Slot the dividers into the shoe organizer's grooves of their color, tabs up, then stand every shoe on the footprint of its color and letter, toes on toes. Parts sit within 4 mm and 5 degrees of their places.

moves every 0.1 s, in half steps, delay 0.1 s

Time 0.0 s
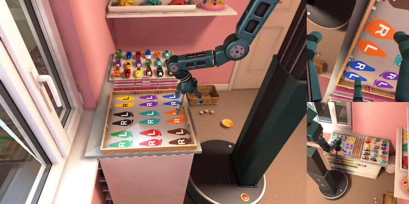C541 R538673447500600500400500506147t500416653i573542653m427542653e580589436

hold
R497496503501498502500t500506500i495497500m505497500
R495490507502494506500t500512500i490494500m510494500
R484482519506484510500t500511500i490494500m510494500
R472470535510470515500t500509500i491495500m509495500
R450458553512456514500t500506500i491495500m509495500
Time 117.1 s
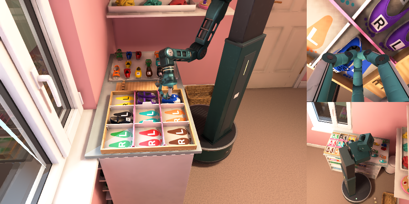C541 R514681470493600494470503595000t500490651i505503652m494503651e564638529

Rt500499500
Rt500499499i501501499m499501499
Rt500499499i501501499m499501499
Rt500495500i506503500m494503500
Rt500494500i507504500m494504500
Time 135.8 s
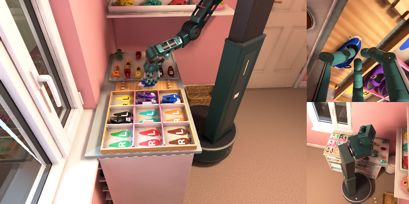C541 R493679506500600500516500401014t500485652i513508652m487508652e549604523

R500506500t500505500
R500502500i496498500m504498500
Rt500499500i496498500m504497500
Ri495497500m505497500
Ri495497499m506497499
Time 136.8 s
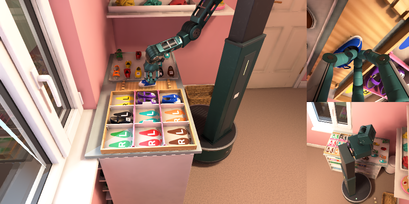C541 R493677506500600500516500401000t500490652i506503651m495503652e549604523

R500448500
R500456500t500528481
R500470500
R500486500
hold
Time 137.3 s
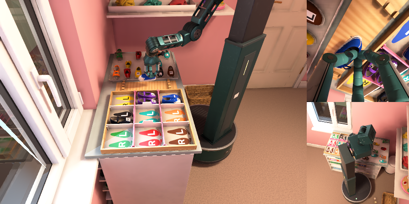C541 R493667506500600500516500401000t500491652i505503651m495503651e551606524

hold
hold
R496494495500508503500
R489490491498518504500
R480488480495534507500
R473488471491548511500
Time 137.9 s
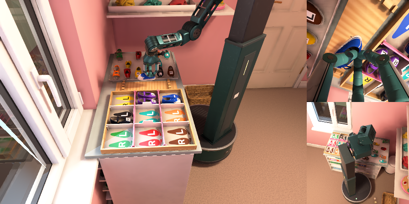C541 R491665504498600499508499400000t500491652i505503651m495503651e550604523

R468488462488562513500
R467490458485568513500
R471492459483568511500
R476494463484564509500
R481494466482558507500
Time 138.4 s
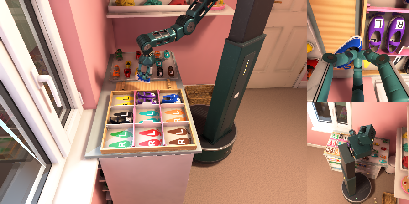C541 R483663494485599492455486412000t500491652i505503651m495503651e540594518

R485494470484556506500
R489496472484556503500
R492496472484558500500
R498496473485560497500
R502496475486562496500
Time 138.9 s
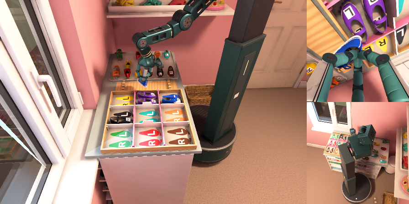C541 R480662486477597488418474449000t500491652i505503651m495503651e535588517

R510496478486564493500
R517498480487566490500
R524500485488568489500
R529500488490570488500
R540502495493574485500
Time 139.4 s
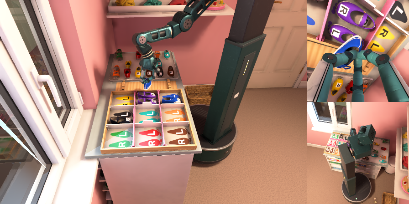C541 R484662481478597491403478506000t500491652i505503651m495503651e535590519

R548504498496578483500
R558506506499582483500
R564506511501584483500
R570508517503584485500
R572510520503582485500
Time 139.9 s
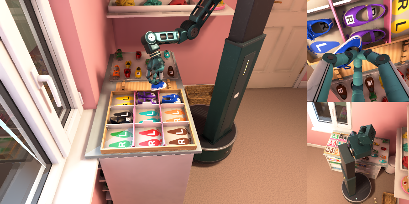C541 R498663482489599502429491570000t500491652i505503651m495503651e547604525

R567512520504572486500
R555510519505560490500
R539510514505542493500
R523510509503528495500
R510506505
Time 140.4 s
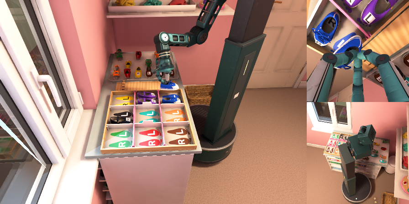C541 R512666486501600508474493596000t500491652i505503651m495503651e562614533

hold
R500500500500500500500
hold
R500504500
R503520500501500502500
R504540499
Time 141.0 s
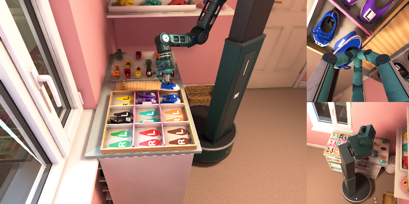C541 R513667487502600508477492597000t500491652i505503651m495503651e564615533

R504548499
R500546500
R500540500
R500532500
R500520500
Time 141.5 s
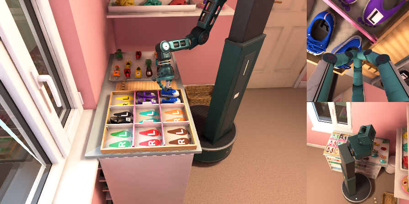C541 R514678486501600509478491597000t500491652i505503651m495503651e565615533

R500512500
R500508500
Rt500522486i474485478m526485478
R501504502t500508496i490494494m510494494
Rt500499500i501500500m499500500
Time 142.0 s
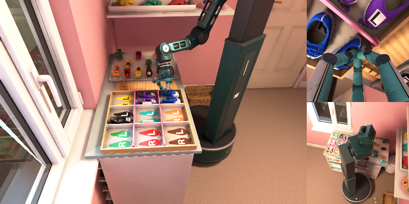C541 R513680486501600509478492597000t500490652i506503651m495503651e564615533

Rt500499500
Rt500499500i501501500m499501500
Rt500499500i502501500m498501500
Rt500495500i506504500m494504500
Rt500493500i508505500m493504500
Rt500493500i509505501
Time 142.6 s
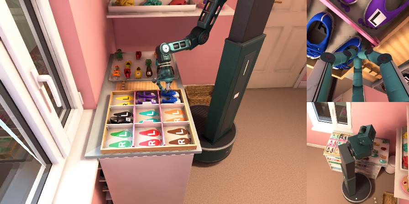C541 R514681486501600509478492597006t500486652i508505651m491505652e564615533

Rt500498500i504502501
Rt500502501
Rt500502500
R500498503
hold
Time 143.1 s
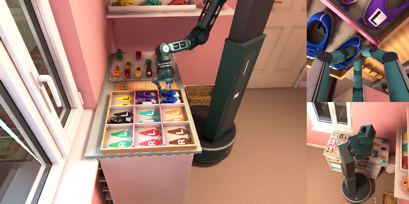C541 R514681487501600509478492597018t500482653i516509652m486508652e564615534

hold
hold
R500498500
R500492500
R500484500
R500478500
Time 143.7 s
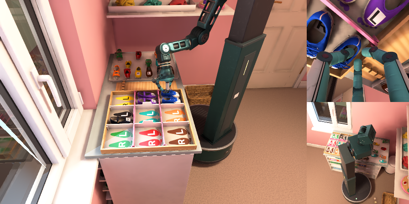C541 R513680487501600509478492597018t500482652i516509652m486508652e565615534

R500472500
R500466500t500502500i498499500m501499500
R494470502501506502500t500503499i496497498m503498499
R485478505500514503500t500510495i486492492m513493493
R472484511497528505500t500502500i497498499m503498499
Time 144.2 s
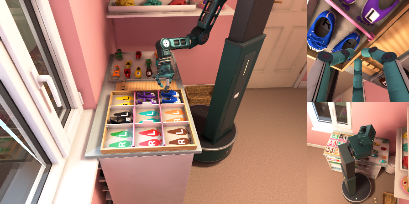C541 R513673487501600509479491597015t500484652i514508652m487508652e565616534

R459486517495542510500t500506498i492495496m508495496
R444488524495558512500t500496502i503502502m497502502
R435492526496568514500t500496502i506503503m494503503
R431496527499570517500
R433502526500570518500
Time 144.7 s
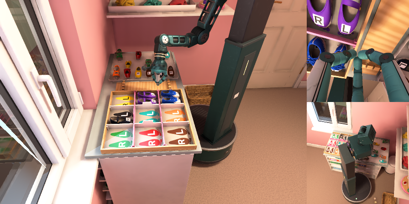C541 R501670492496600506521495598006t500487651i509505650m491505650e565616536

R440506522501562517500
R449510517502552514500
R464512513503536510500
R480512507502522506500
R493508504
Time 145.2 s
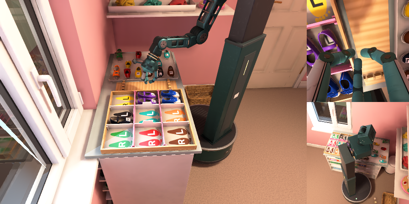C541 R487671497488599511566499575013t500485652i513508652m487507652e563615535

hold
hold
R500500500
B500500499
B498500492
B495500480
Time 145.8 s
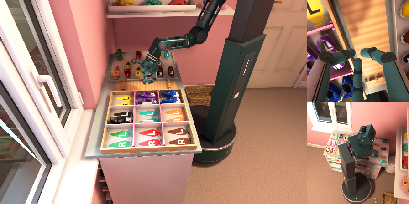C541 R486672497487598512569500573013t500485652i513508652m487507652e563615535

R501500502 B491500464
B487501450
R501500502 B484501438
B482501430
R500500500500502500500 B481501425
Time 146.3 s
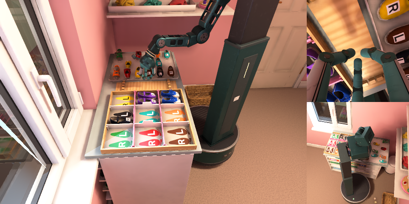C541 R484672513490598514580500561013t500485652i513508652m487507652e566615537

R498500501 B480501423
B481501424
B482501427
B483501435
R500500500 B486501445
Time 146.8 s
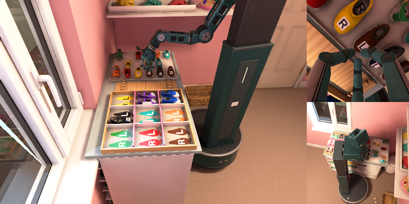C541 R487672538494598516593500537013t500485652i513508652m487507652e572615539

B489501458
B493500472
R500500500
R500500497500498500500
hold
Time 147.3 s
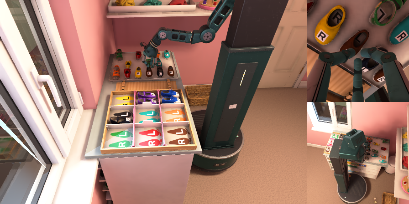C541 R491672547496598517597500526013t500485652i513508652m487507652e576615539

hold
hold
hold
hold
hold
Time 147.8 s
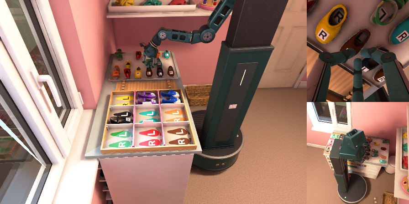C541 R490672546495598517596500527013t500485652i513508652m487507652e576615539

R501498507500502500500
R505496515500504500500
R508496528500508500500
R510498536500510500500
R510502533500508500500
R507506523500506500500
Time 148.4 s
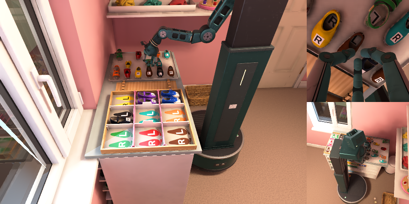C541 R492672552496598517597500522013t500485652i513508652m487507652e577615541

hold
hold
hold
hold
R500518500
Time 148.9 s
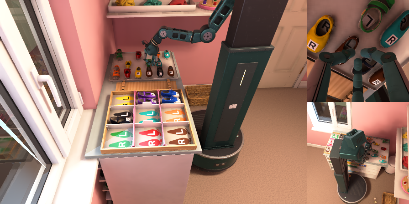C541 R493672555497598517598500520013t500485652i513508652m487507652e577616541

R499536498500498500500
R499542498
R499538498
R500532500
R500524500498500501500t500503500i499499500m502499500
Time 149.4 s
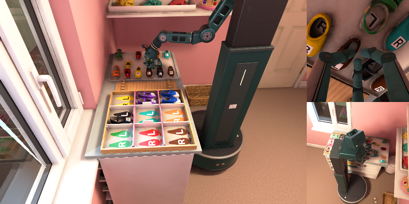C541 R492681554497598517598500521013t500485652i513508652m487507652e576615541

R500514500t500505500i497498500m503498500
R500508500t500505500m504498500
R500504500t500501500i496498500m504498500
Rt500499500i496498500m504498500
Ri496498500m505497500
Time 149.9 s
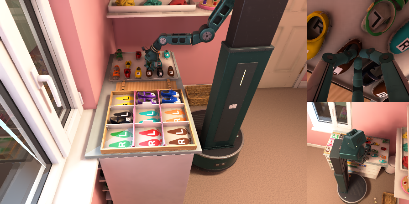C541 R492684554496599516598500521007t500488653i510506652m489506653e576615542

Ri496497500m505497500
R500498500t500501500i499500500m504498499
R500490500t500513494i487492491m515491490
R500476500t500523486i474485478m527484477
R501462502t500530479i467481468m535480466
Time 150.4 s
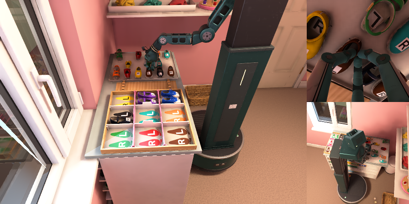C541 R492683554496599516598500521002t500488653i507504652m493504653e576615542

R501450502m533481467
R501448502t500528481m533481468
R500456500
R500470500
R500484500
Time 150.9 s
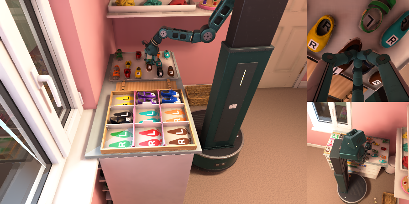C541 R492672554496599517598501521000t500490651i505503651m494503652e578616541

hold
hold
hold
R501494492500492500500
R501488483500480500500
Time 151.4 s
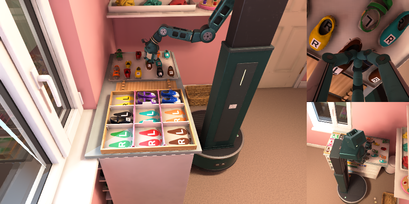C541 R492670554496599517598500521000t500490651i505503651m494503652e577616541

R501486467500462500500
R504486455502446499500
R505488438502430499500
R507490428502416499500
R506494424499410498500
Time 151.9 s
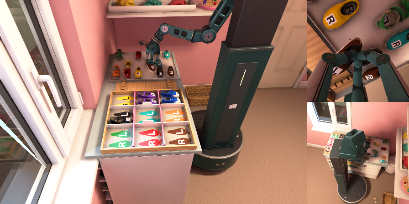C541 R493666543490598515579499562000t500490651i505503651m494503652e578616541

R503496424500408500500
R503500424502408499500
R505504425502410499500
R504508434500420500500
R505510444499434498500
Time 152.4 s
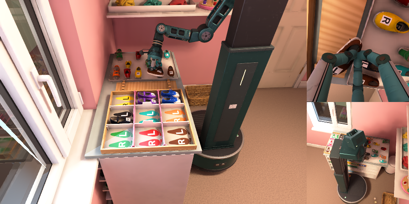C541 R494666523482598504509497600000t500490651i505503651m494503652e573614538

R503512461499454498500
R502510477500472500500
R501508492500486500500
hold
hold
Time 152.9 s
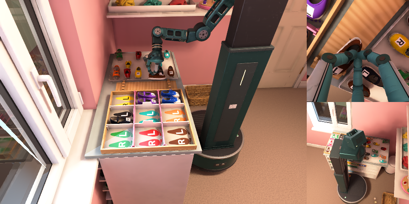C541 R495669515482598499478497598000t500490651i505503651m494503652e567611536

hold
R502522499503502500500
R502542499504502499500
R502550499504502499500
R500544500
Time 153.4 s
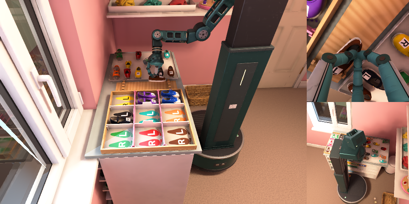C541 R495674515483599501479496598000t500490651i505503651m494503652e567610536

R500538500
R500530500
R500520500
R500514500
R500508500
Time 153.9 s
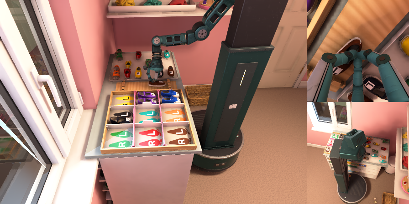C541 R495683515483598501480495598000t500490651i505503651m494503652e566609535

R500504500t500521487i475485479m526485478
Rt500508496i491495494m510494494
R501502502t500499500i501500500m499500500
Rt500499500
Rt500499500i501501500m499501500
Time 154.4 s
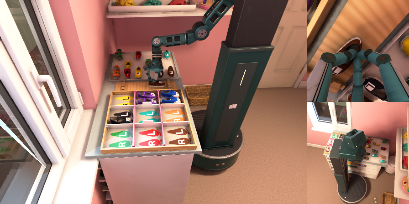C541 R495683515482598501480495598002t500488652i506504651m493504652e565609535

Rt500499499i502501499m499501499
Rt500496499i506503500m495503499
Rt500494500i506504501m492504500
Rt500494501
Rt500498501i503502501m496502501
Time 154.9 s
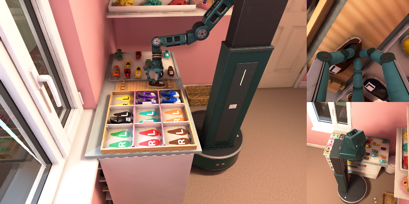C541 R495684515483598501480495598014t500482652i512507651m487507652e565609535

Rt500502501
R498500501
R500498503
hold
hold
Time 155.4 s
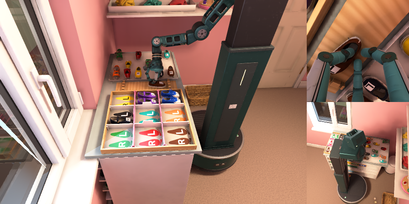C541 R495683516482598501480495598017t500483653i514508652m485509652e565609535

hold
R500496500
R500490500
R500480500
R500470500
